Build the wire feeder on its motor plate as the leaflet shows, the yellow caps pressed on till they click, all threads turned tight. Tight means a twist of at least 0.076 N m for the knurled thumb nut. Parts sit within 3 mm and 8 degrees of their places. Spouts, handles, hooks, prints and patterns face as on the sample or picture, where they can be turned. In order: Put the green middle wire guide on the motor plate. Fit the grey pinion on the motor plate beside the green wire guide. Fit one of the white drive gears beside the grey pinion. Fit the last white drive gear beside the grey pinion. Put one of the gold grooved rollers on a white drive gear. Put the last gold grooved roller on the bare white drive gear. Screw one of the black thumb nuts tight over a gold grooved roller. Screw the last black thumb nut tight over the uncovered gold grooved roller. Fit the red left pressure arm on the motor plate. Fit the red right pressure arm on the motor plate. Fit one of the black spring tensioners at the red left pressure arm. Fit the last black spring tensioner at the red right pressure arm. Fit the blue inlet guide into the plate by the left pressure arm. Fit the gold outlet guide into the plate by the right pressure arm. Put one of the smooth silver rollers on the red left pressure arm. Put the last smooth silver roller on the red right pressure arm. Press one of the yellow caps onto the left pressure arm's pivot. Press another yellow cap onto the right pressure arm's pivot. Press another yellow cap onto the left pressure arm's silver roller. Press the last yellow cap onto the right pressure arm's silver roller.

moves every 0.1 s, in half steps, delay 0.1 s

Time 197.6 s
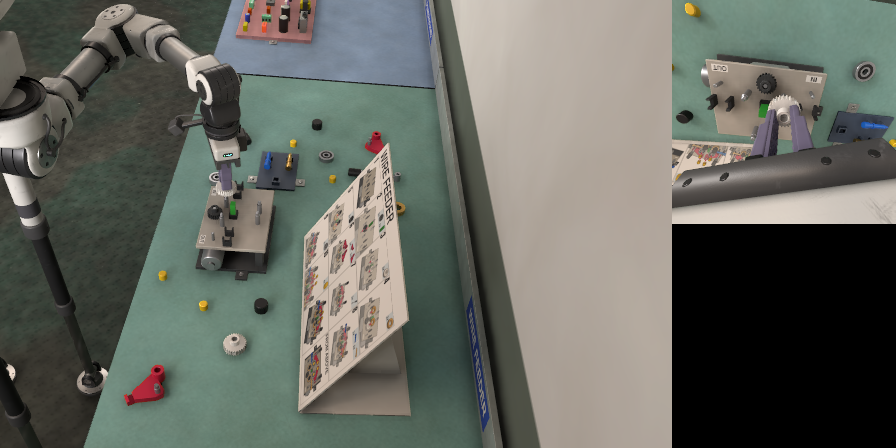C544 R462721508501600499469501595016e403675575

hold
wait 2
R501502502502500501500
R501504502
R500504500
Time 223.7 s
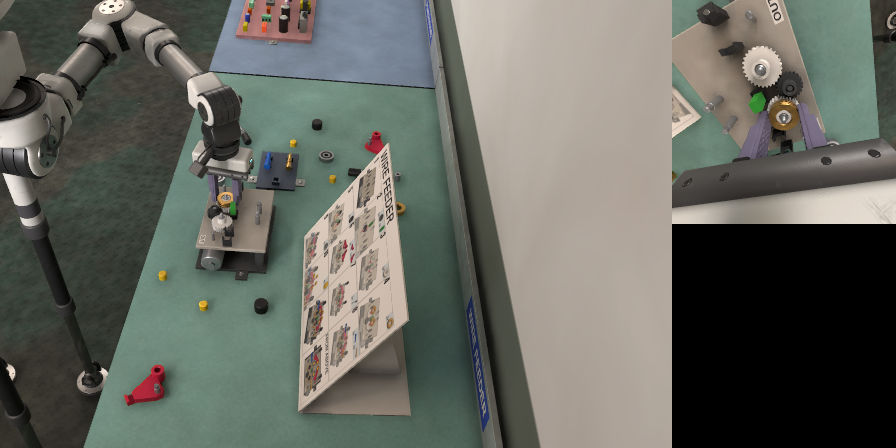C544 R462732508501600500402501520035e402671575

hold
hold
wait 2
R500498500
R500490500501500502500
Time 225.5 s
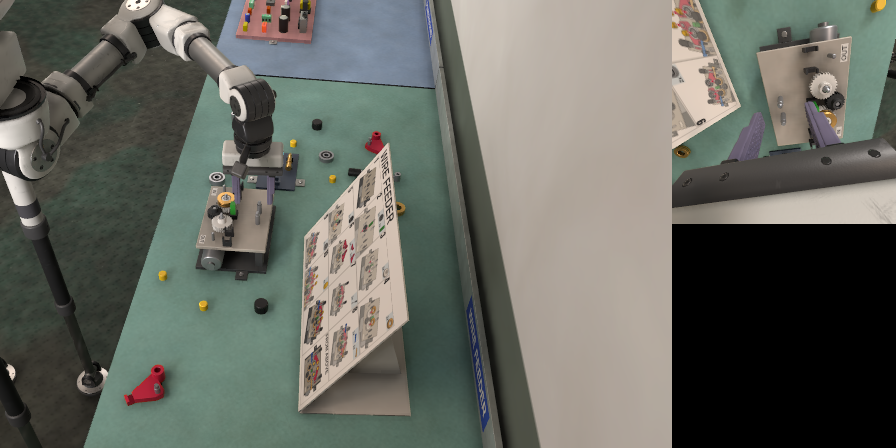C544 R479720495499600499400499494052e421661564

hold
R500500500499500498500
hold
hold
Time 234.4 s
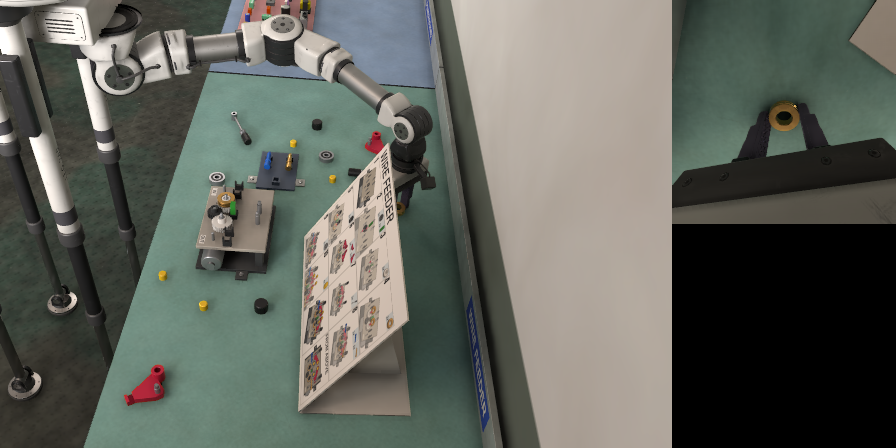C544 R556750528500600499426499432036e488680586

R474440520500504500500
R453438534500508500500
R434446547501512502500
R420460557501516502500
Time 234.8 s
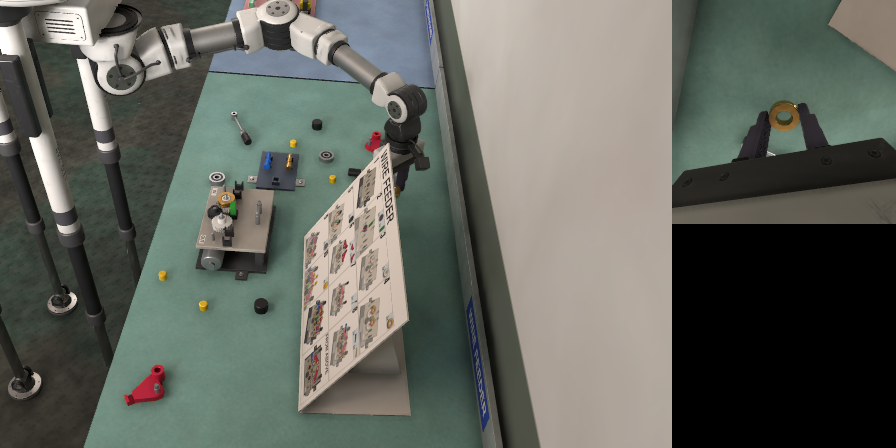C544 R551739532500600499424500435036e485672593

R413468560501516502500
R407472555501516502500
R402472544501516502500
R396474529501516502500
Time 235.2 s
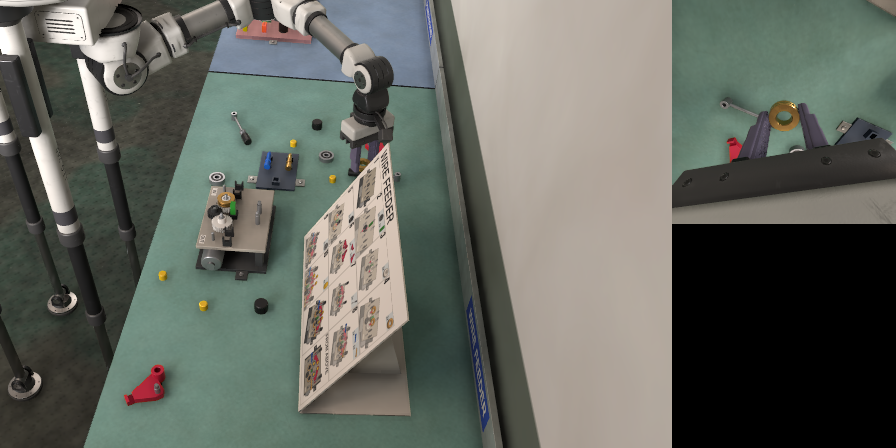C544 R533731544500600500418500443036e474665612

R393474511501516502500
R395474488501516502500
R399474466499516502500e480486516
R406478445498516501500e504512501
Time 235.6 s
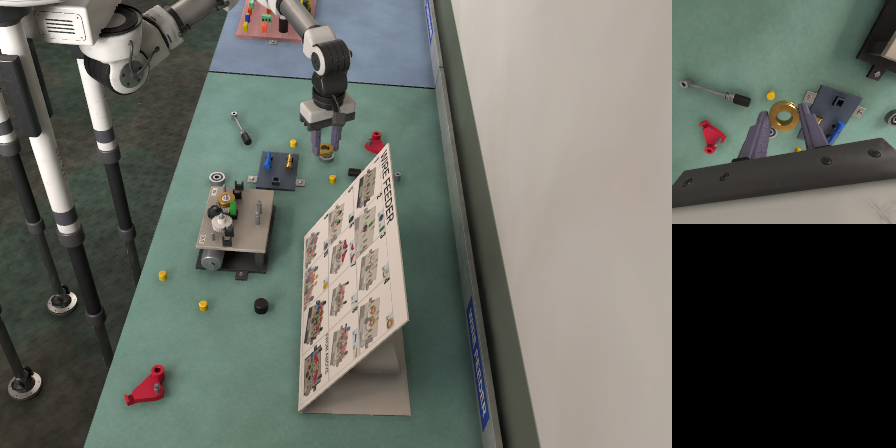C544 R508725545500600500411500455036e462658623

R413482433500516500500e520512484
R422486420501516502500e533500462
R428490414501514502500
R431496409498514501500
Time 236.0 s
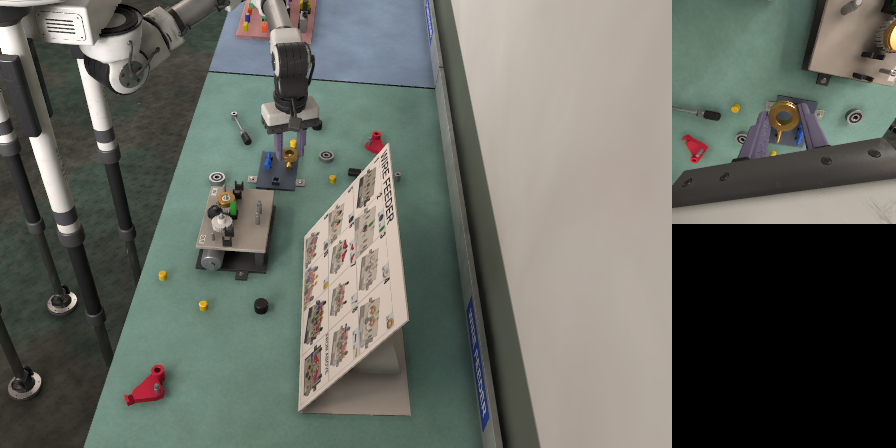C544 R492721533500600500407500464036e466659619

R432498411498516501500e549508430
R432498411500516500500e555524422
R434498411500516500500e551514413
R434498412498516501500
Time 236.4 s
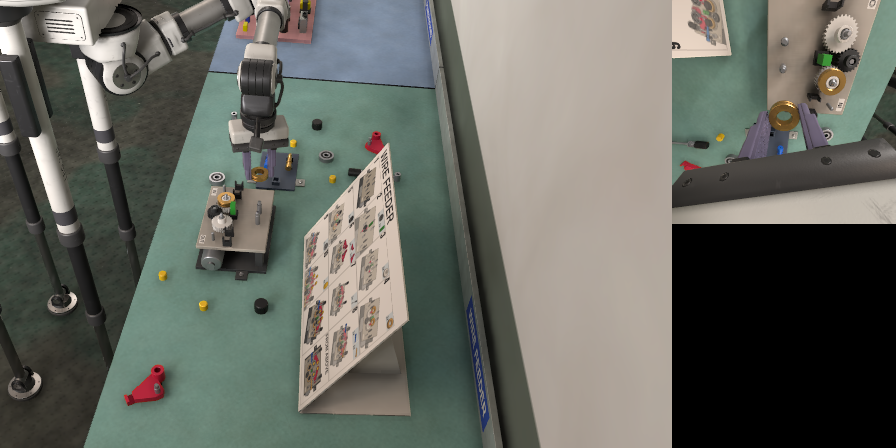C544 R478720514500600500403500474036e476660604

R438500418498514501500
R448512433500510500500
R463522450500506500500
R480528472
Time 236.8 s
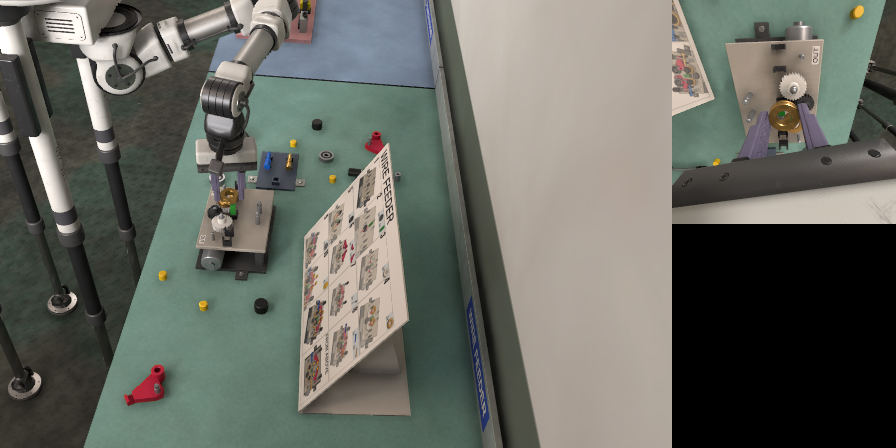C544 R464722496500600500401500485036e484659582

R490526488
R498516499
hold
hold
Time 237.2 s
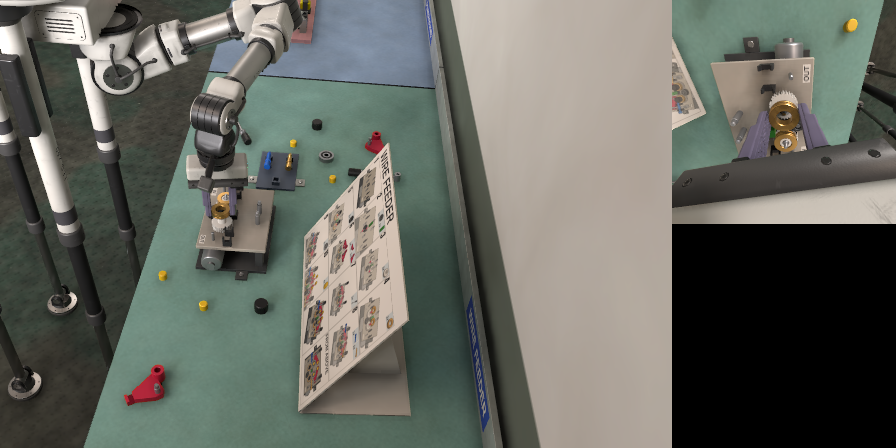C544 R462726493500600500401500485036e485660580

hold
R501500502
R502502506498500501500
hold
R501504502
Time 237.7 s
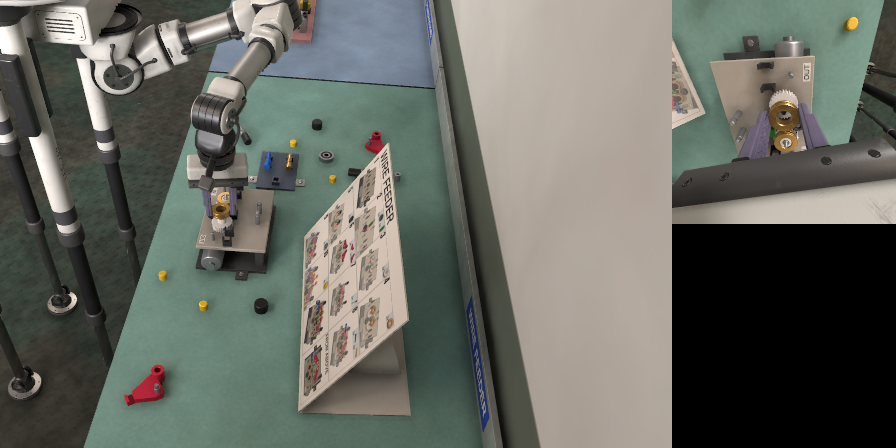C544 R462727494500600499401499485036e485661582

R500506500
R500510500
R500510500
R500512500
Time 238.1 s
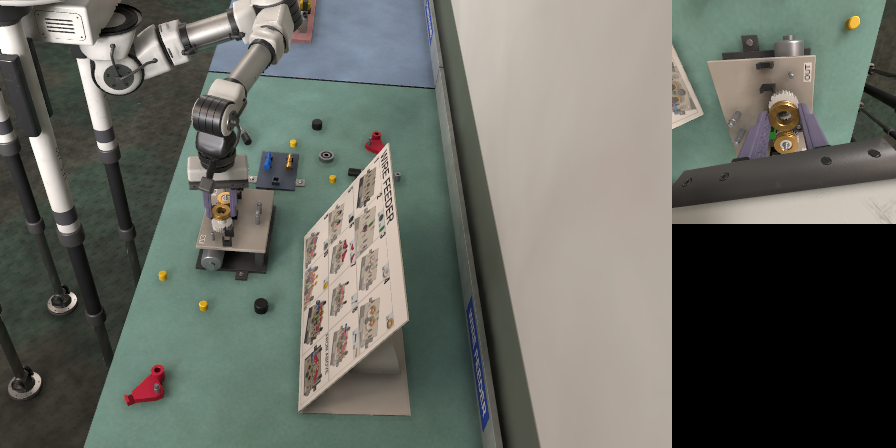C544 R462729494500600499401499485036e485661582

R500510500
R500510500
R500512500
R500518500
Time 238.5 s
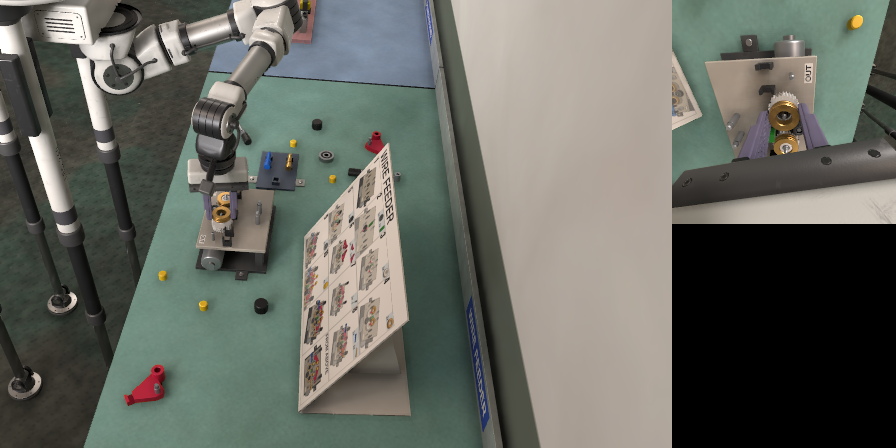C544 R462729494500600498401500485036e485662582

R502500499500500500500
R502498499
R500496500
hold
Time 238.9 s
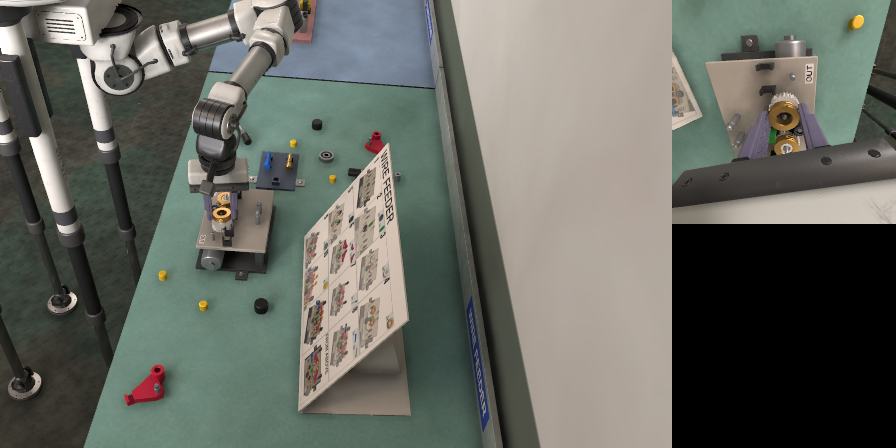C544 R462730494500600499401500485036e485662582

hold
hold
R499488502514500504500
R499478502524500506500
R500482500519502503500
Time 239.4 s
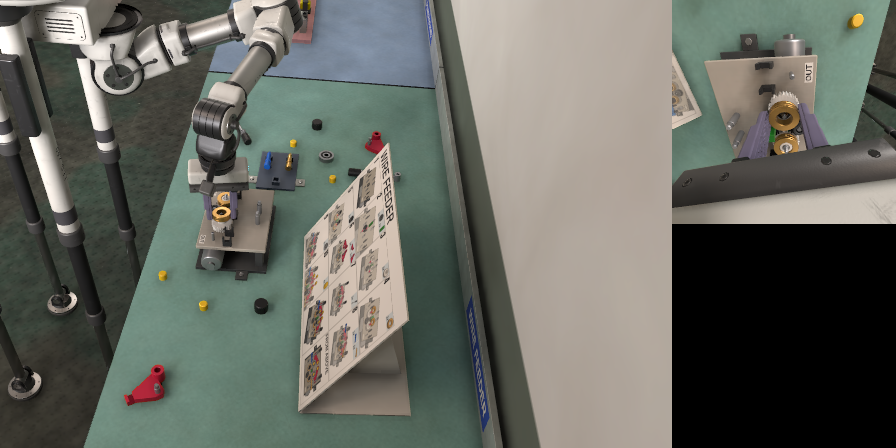C544 R462729495499600502401499485036e485661580

hold
hold
hold
hold
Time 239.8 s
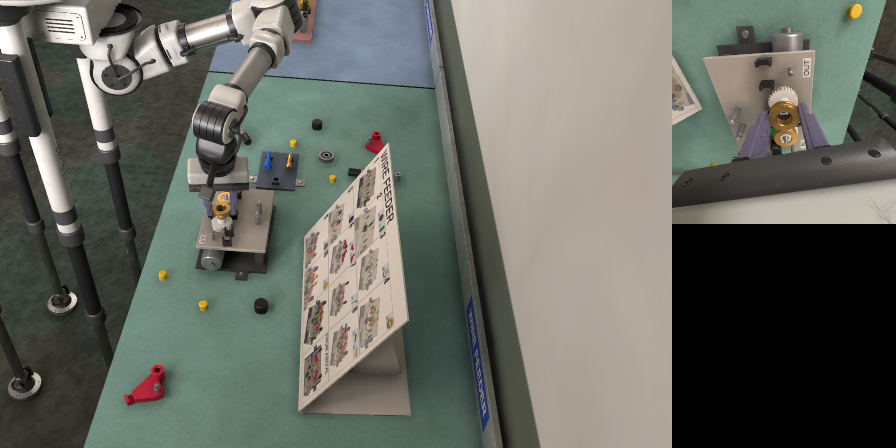C544 R462727495498599510401499486036e485659575

hold
hold
R499500498
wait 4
R500500500502500499500
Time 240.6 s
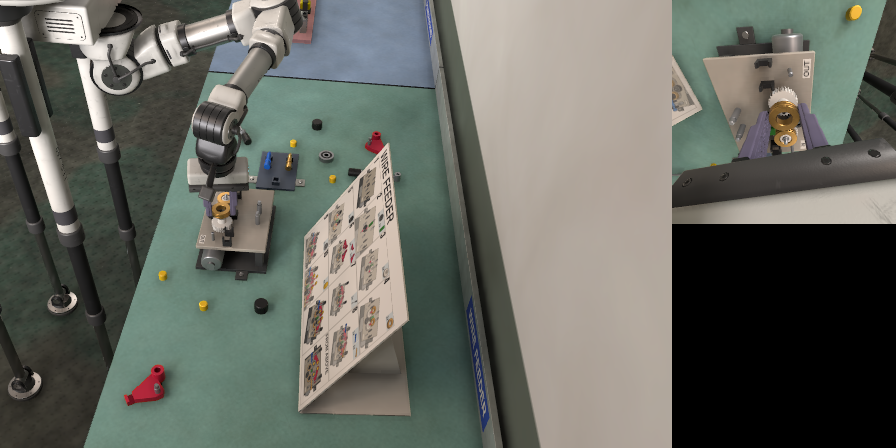C544 R462727494498599510401499486036e485659575

R500502500
R500504500
R500506500
R500508500
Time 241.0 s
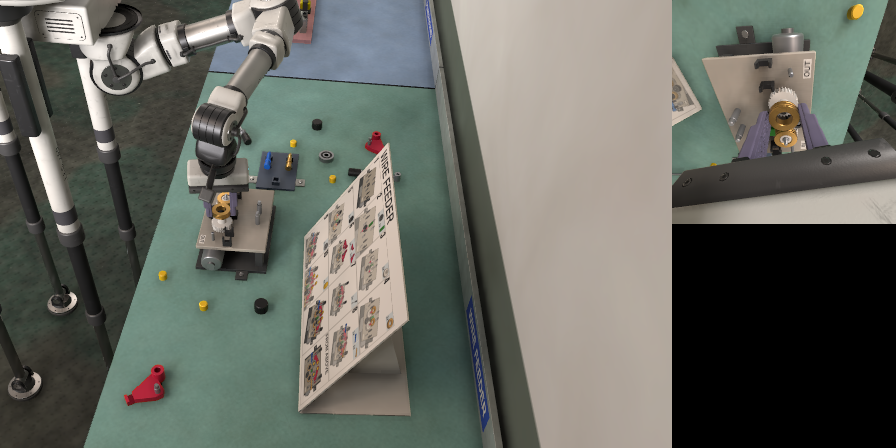C544 R462728494498599511401499486036e485659574

R500510500
R500510500
R500510500
R500510500
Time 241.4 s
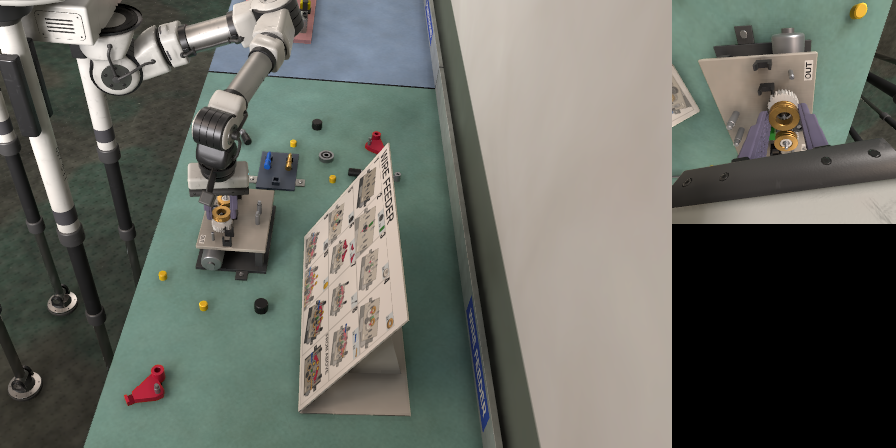C544 R462730494498599511401500486036e486660574

R500512500
R500516500
R500500500
hold
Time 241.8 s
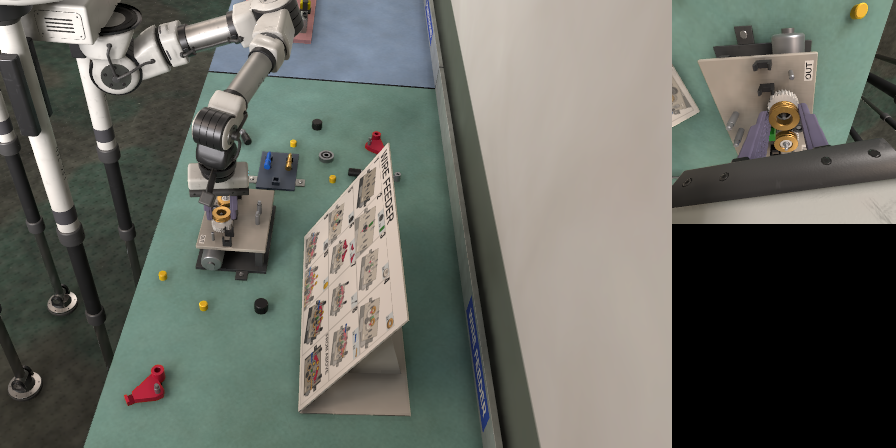C544 R462730494498599511401499486036e486660574

hold
hold
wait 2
R500500500
R500502500499500498500
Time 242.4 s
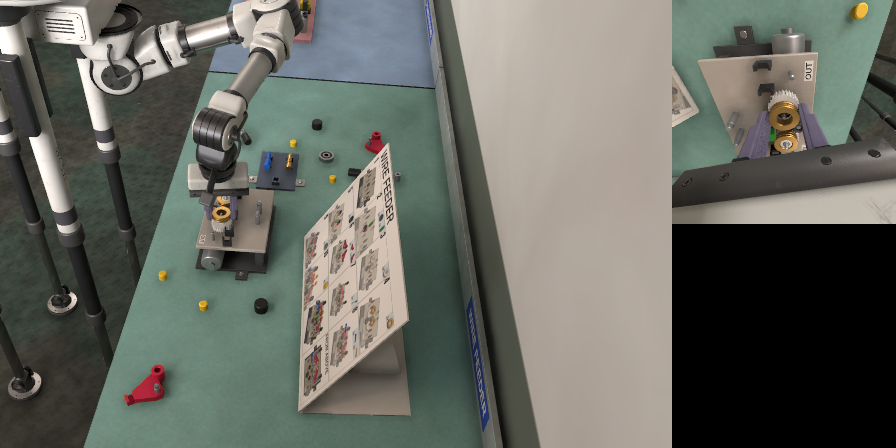C544 R462730494498599511401500486036e486660574

R500506500
R500508500
R500512500
R500516500
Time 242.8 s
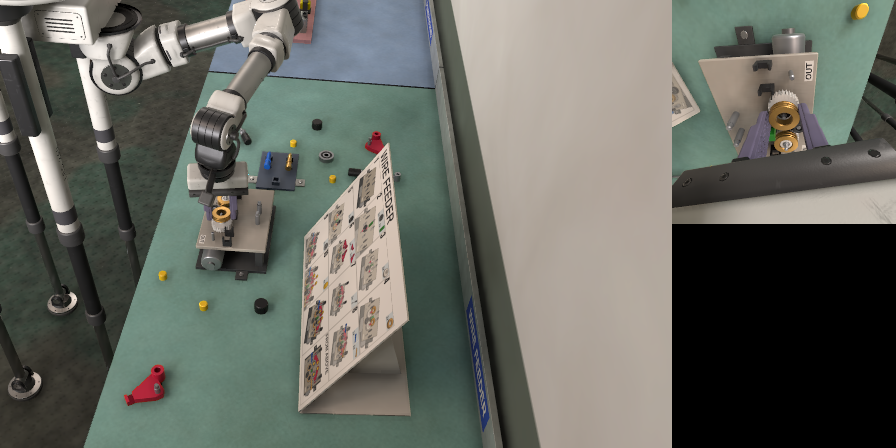C544 R462730494499599511401500486036e486660574

R500500500
R500500500500500500500
hold
hold
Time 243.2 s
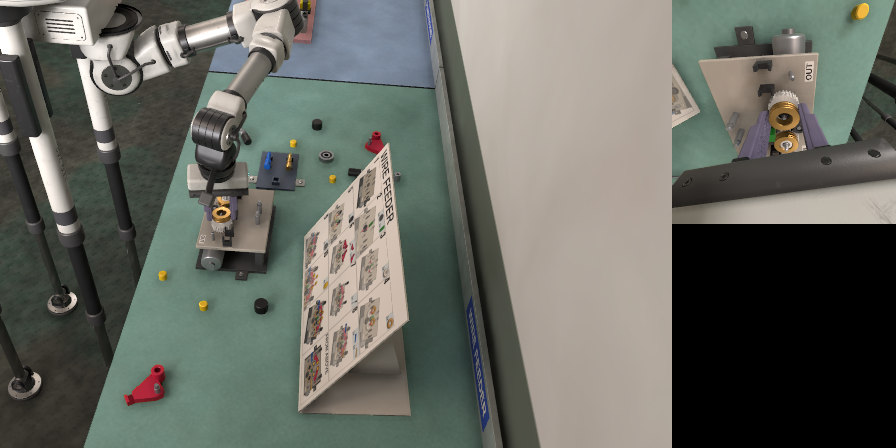C544 R462730494499599511401500486036e486660574

hold
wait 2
R499498498
R501498498499500502500
R501500498
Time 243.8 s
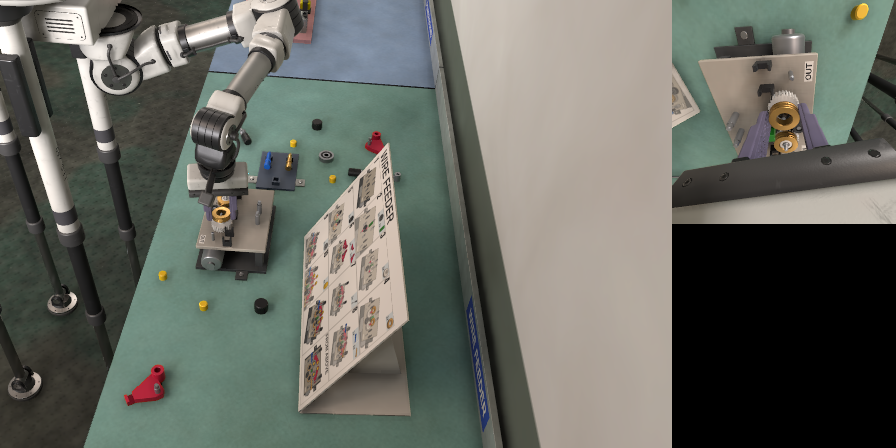C544 R462730494499599511401500486036e486659574

R500502500
R498504499
R500506500
R500508500
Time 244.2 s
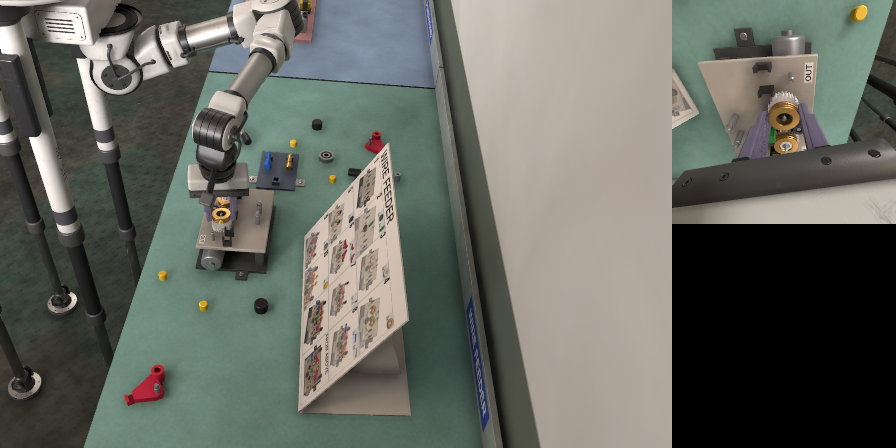C544 R462730494498599510401499486036e486660574

R500510500
R500512500
R500512500
hold
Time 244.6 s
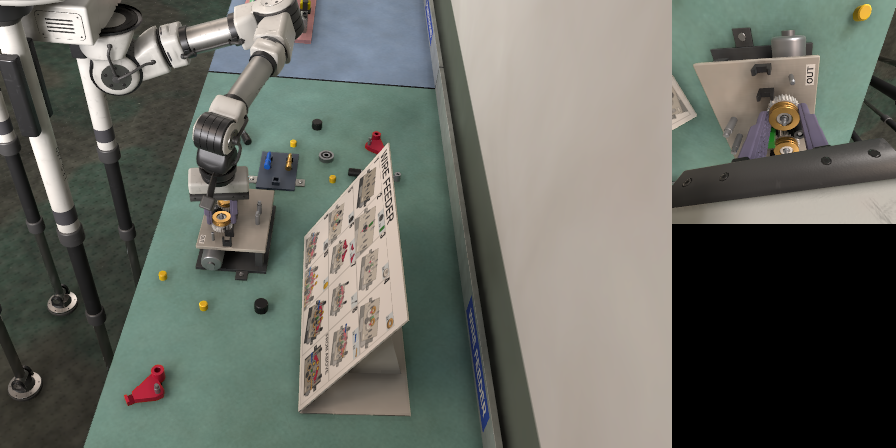C544 R462732494498599510401499486036e486661574

hold
R500500500
hold
hold
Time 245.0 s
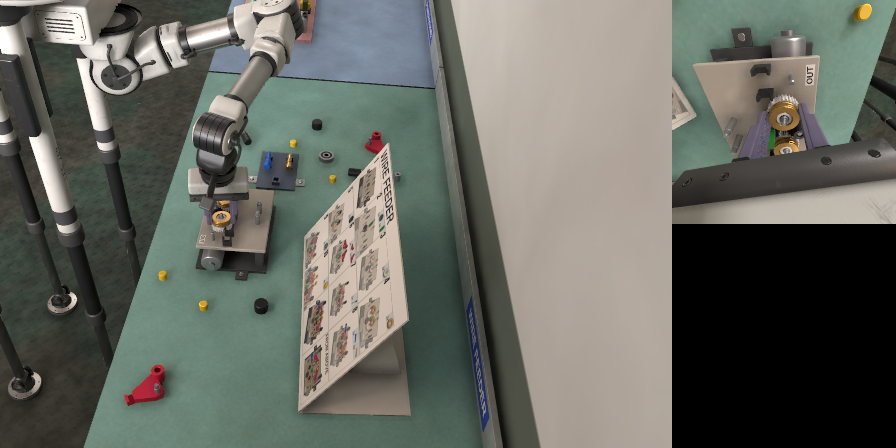C544 R462732494498599510401499486036e486661574

hold
R500500500500500500510
R500500500500500500505
hold
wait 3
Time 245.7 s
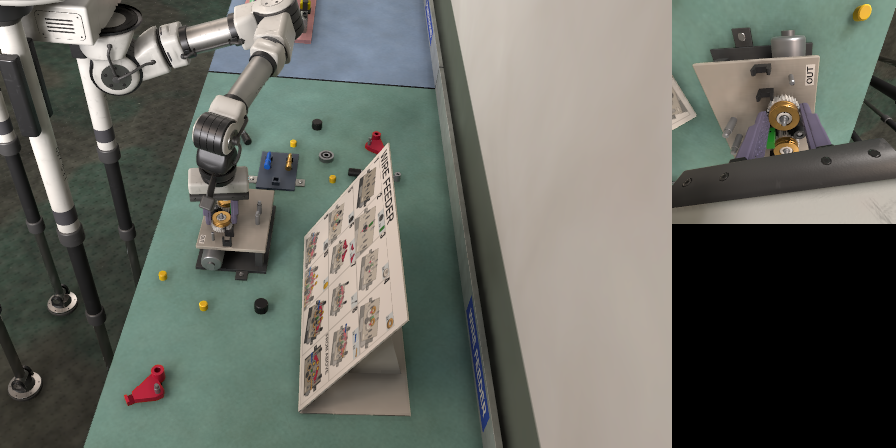C544 R462732494498599510401499486041e486661574

R500498500
R500492500
R502480499
R502462499
R503454495500498500500
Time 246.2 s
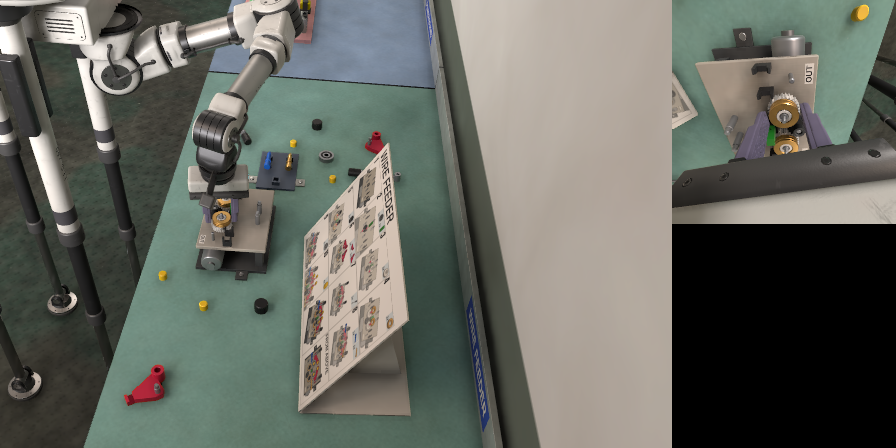C544 R462730494498599510401499486041e486660574

R507460481500494500500
R516474467500490500500
R527484447496482499500
R538492433494474500500
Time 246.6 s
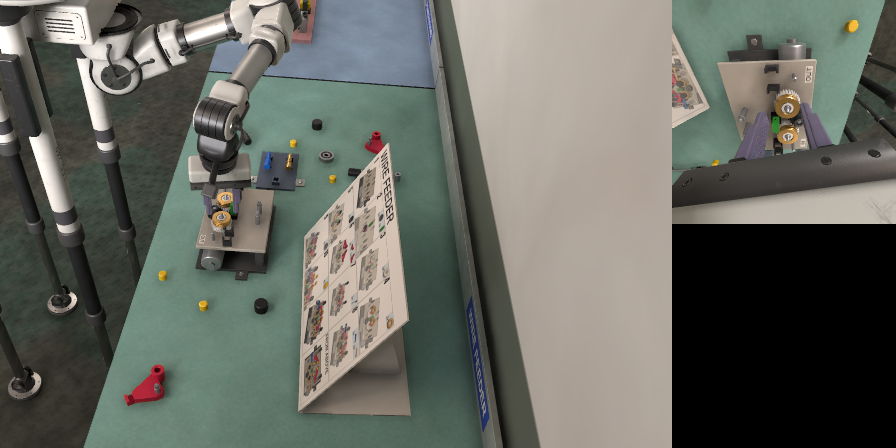C544 R464722490498599510402499482041e485657572

R543498422493468498500
R545502415495466497500
R546506412495466497500
R547514416493466496500
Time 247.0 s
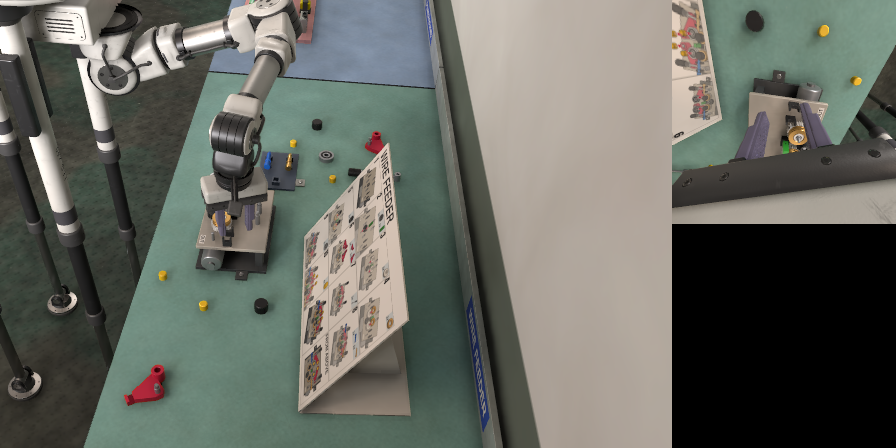C544 R473721474497600505408499461041e485657560

R543530424493466496500
R538542433495468495500
R529550448495474495500
R519546464495480497500
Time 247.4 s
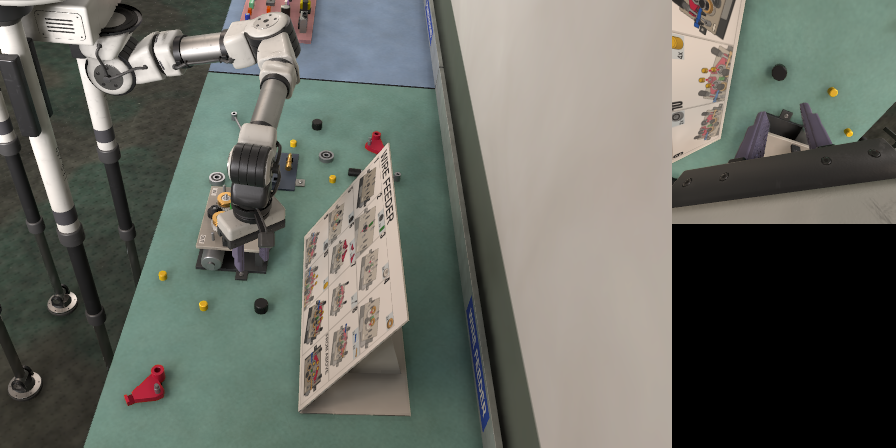C544 R482727458498600501420499440041e485661547

R513534480498488499500
R506522490
hold
R499502498
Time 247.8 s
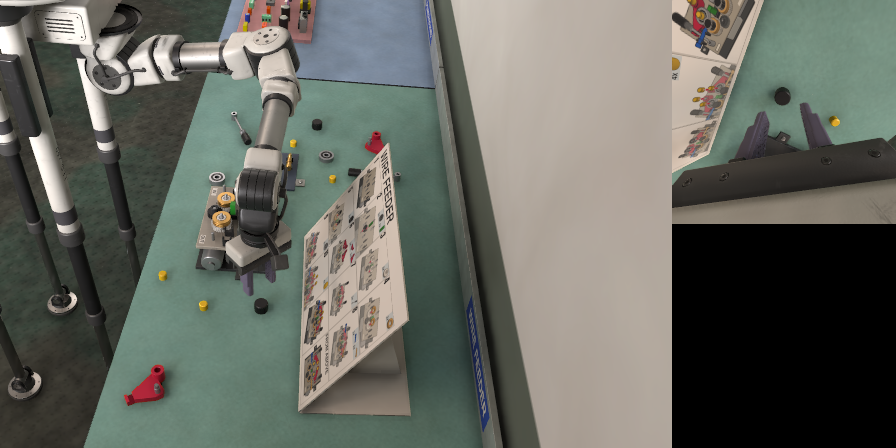C544 R485734453499600500426499432041e485665543

hold
hold
R502512499
R502526501
R502538501
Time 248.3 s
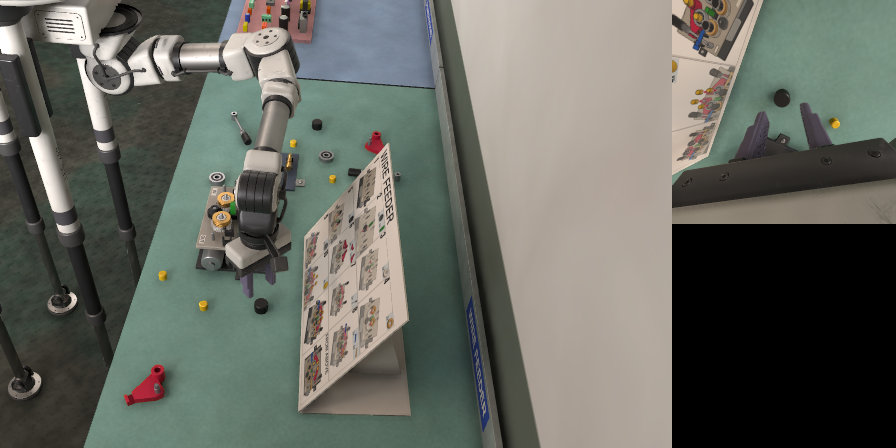C544 R485735452499600499426499433041e485666542

R502544501
R501544502
R501538502
R501530502
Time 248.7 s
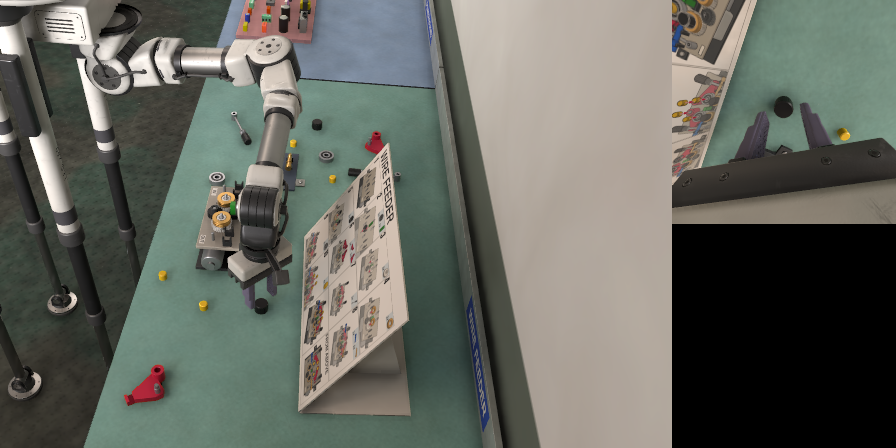C544 R485744453499600499426499433041e486670542

R500520500
hold
R500502500499500498500
hold
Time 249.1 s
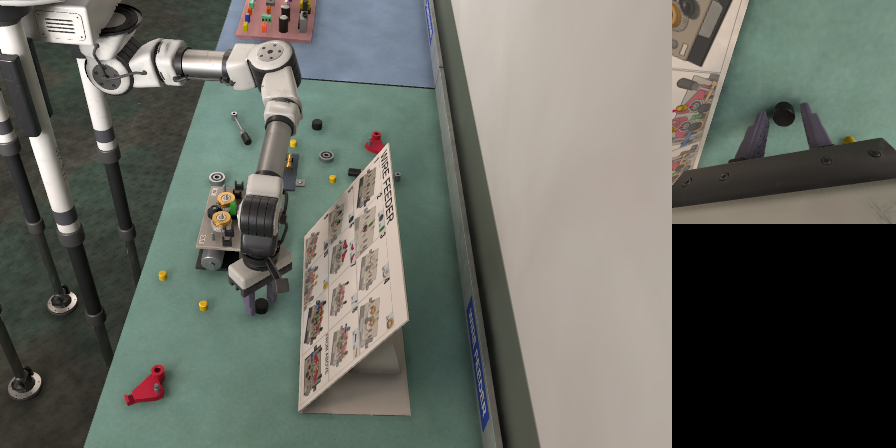C544 R485749453499600499426499433041e486672542

hold
R500500500500500500479
hold
hold
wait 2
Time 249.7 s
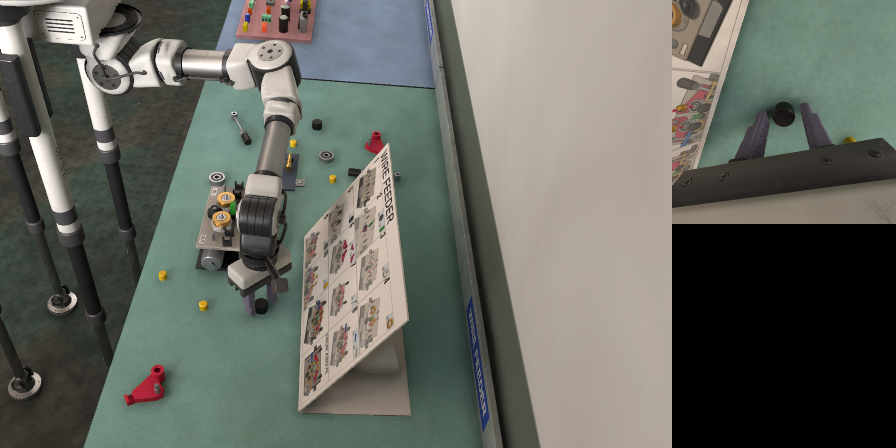C544 R485749453500600499426499433037e486672542

hold
hold
R500500500500500500493
R500500500500500500504
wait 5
R500488500500498500500
R500474500500496500500
R499454502500488500500
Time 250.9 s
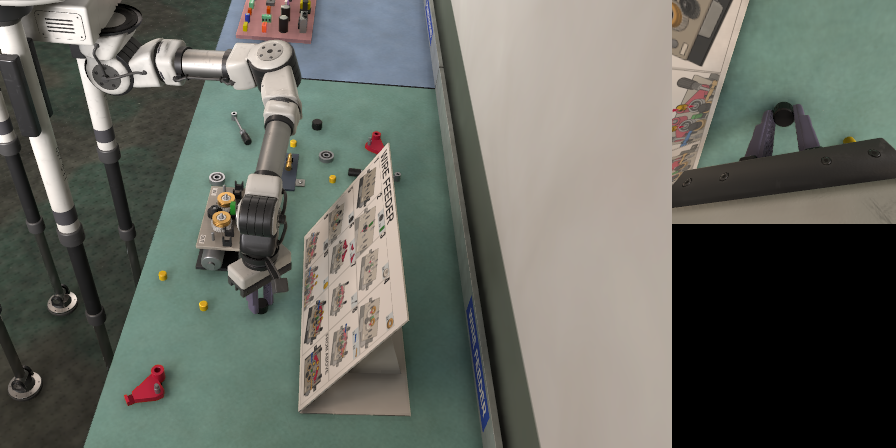C544 R485748453500600499426499432025e486671542

R497436505500478500500
R496420514501462502500
R490412524501450502500
R485418537500446500500e495454541
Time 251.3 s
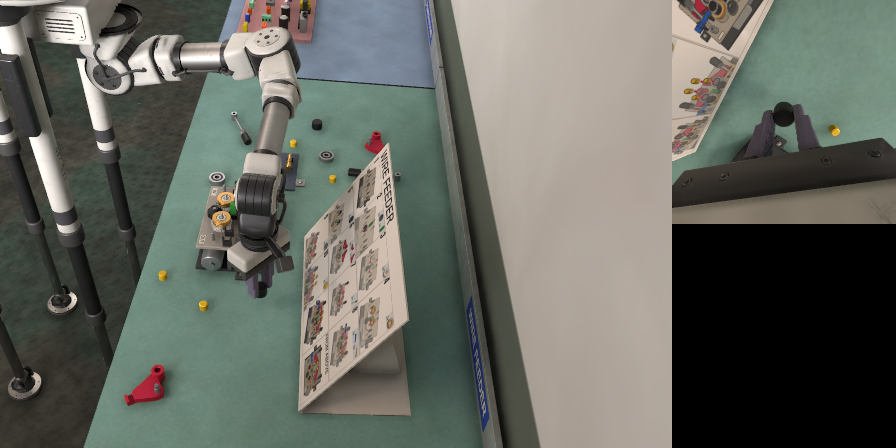C544 R484733455500600499443499418025e484661546

R479432550500448500500e502476553
R472454570501446502500e509498570
R466474586501442502500e509504583
R463488598501440502500e507510593
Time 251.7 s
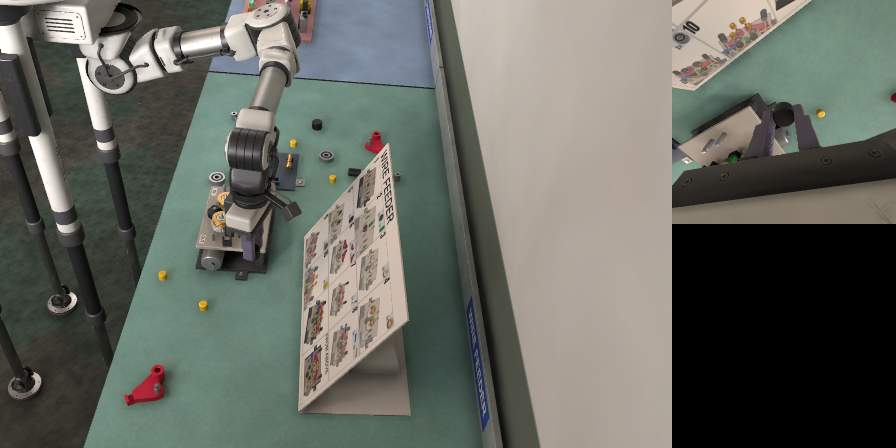C544 R480721465500600499474499403025e485658555

R460494602501438502500e502510597
R458500603501436502500e492500598
R458502603501436502500e481490597
R461500598501440502500e484508592
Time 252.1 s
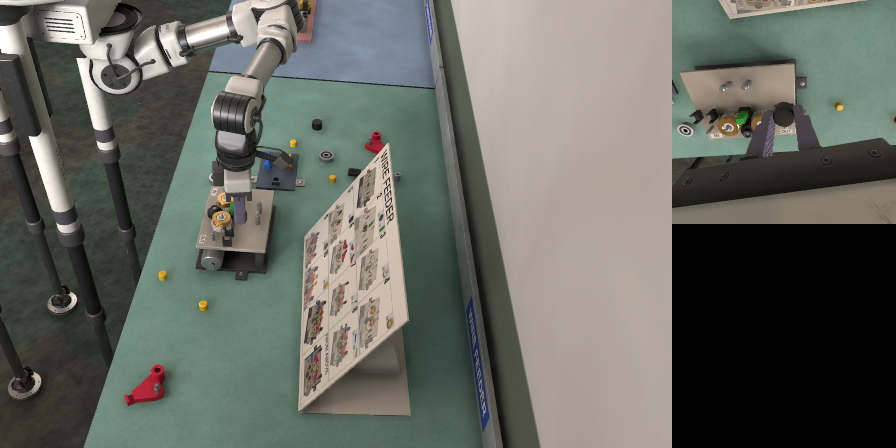C544 R472719486501600498519498402025e485659576

R465500589501446502500e484516583
R472510572501458502500
R478520554501470502500
R486524531501482502500
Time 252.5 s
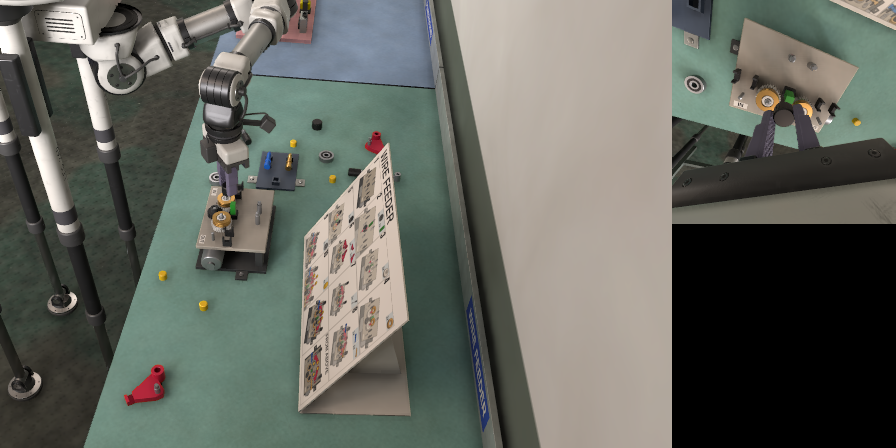C544 R464720506500600498557498418025e480660596

R494524514501492502500
R499516504
hold
hold
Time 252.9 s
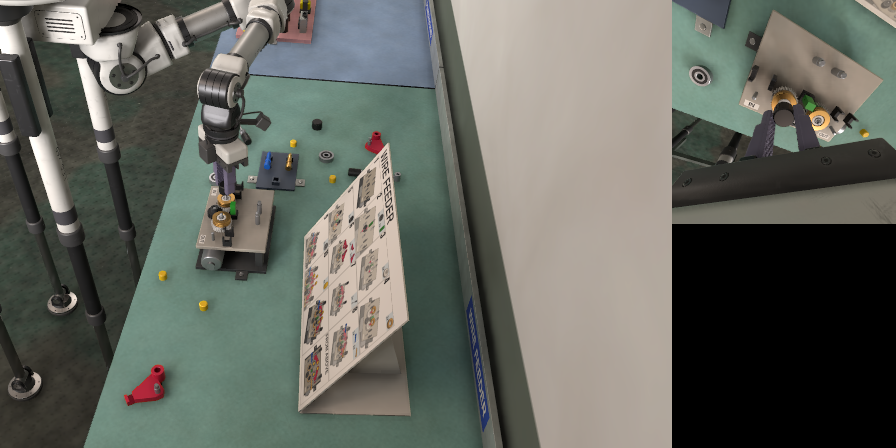C544 R463724509500600498562499422025e480661598

hold
R500500500502500499500
R499502498504500499500
R499502498504500499500
R499504498
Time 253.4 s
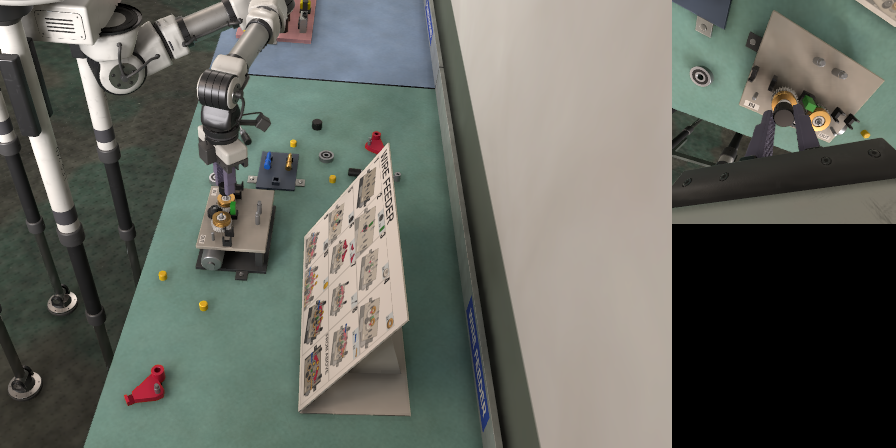C544 R462724509500600500562500422025e480660597

R500506500
R500508500
R500508500
R500510500
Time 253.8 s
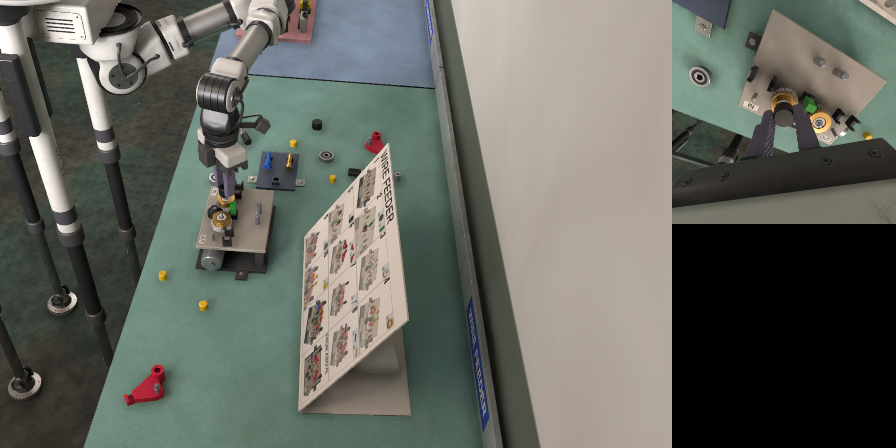C544 R462725509500600501562500422025e480660596

R500510500
R498510501
R500508500
R500500500
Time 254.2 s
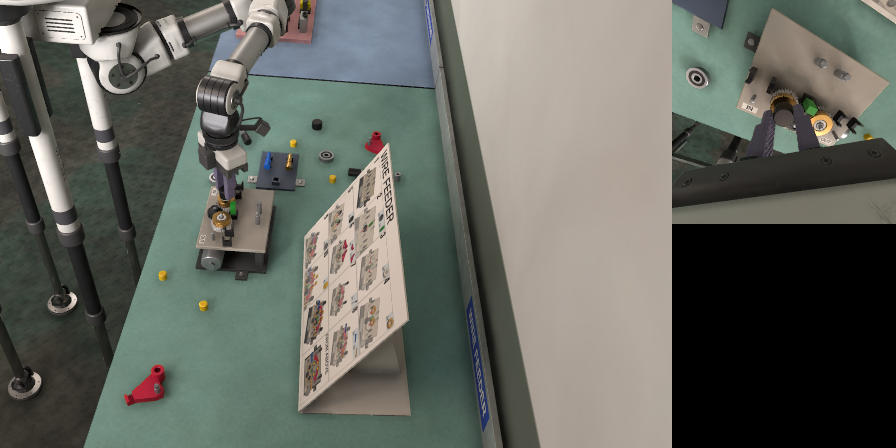C544 R463726509501600500562500422025e480661596

hold
hold
hold
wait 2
R498500501500542500500
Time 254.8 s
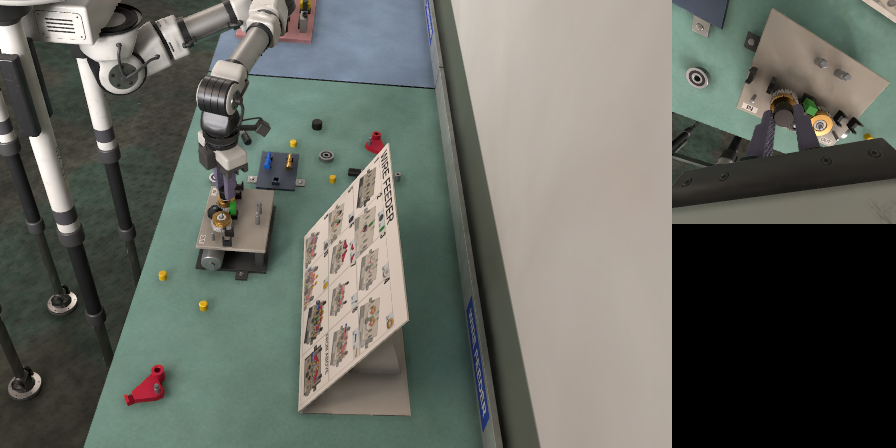C544 R463726509500600500562500422025e480661596

R498500501502586499500
R498500501502606501500
R498500501502606501500e513542496
R498500501502606501500
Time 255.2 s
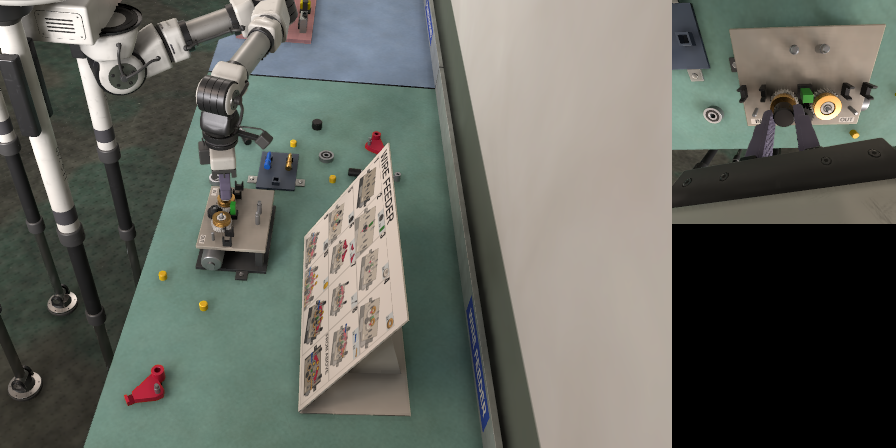C544 R463726509501600500508500400025e482665596

R498500501502606501500
R498500501502608501500
R498502501502608501500
R498502501502606501500
